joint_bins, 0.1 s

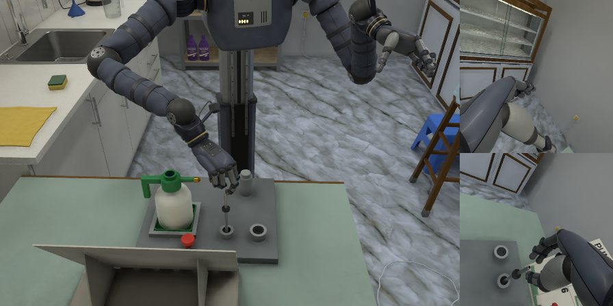R joints 54 52 -69 93 67 -41 3, 590 -208 211, 7 6 -100, 80 60 9, 20, tips 15 29 125, 24 64 125, 6 64 125, -10 40 66, -22 39 60. L joints 28 25 -11 131 -2 -91 94, 577 254 480, 78 -36 -52, -48 -87 -12, 96, tips 15 12 123, 21 -106 124, 4 -106 125, -13 -107 122, -28 -104 102. Torso joints 902. Base. Camera 1365 -366 899, -79 18 -59, 23 97 -2

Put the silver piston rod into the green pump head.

126 127 128 126 128 130 127 53 128 128 128 128 128 128 128 128 128 128 128 128 128 128 128 128 128 128 128 128 128 128 255 128 128 128 128 128 128 128 128 128 128 128 128 128 128 128 128 128 128 128
